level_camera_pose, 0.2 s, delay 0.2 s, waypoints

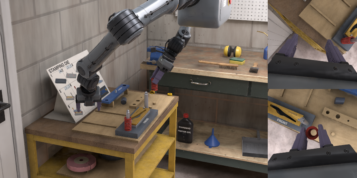R 100 684 2017, -52 85 -10, -20 -1 98, 32. L -200 689 1668, -9 82 57, 99 0 16, 76. Base. Camera 1710, 0 34 94, 100 1 0
R525671754448585490480499598032 L450672667491582557599500516076 B500500500

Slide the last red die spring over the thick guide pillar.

R517663746448585491483500598000
